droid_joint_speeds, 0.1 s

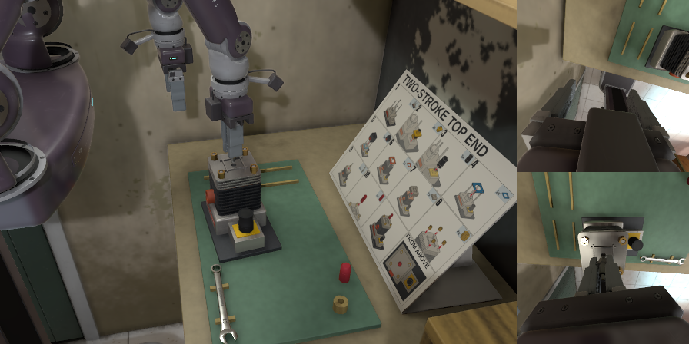R joints -36 33 32 83 0 32 -159, 399 55 193, 0 -1 -100, 26 -96 1, 15. L joints 18 11 35 124 0 11 -12, 301 267 220, 0 0 -100, 9 -100 0, 94. Torso joints 858. Base. Camera 291 -697 677, 17 80 -58, 98 -21 0

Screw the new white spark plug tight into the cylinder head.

[-0.01, 0.04, 0.04, 0.00, 0.00, -0.08, 0.01, 0.90, 0.00, 0.00, 0.00, 0.00, 0.00, 0.00, 0.00, 0.00, 0.000, 0.000, 0.000, 0.00]
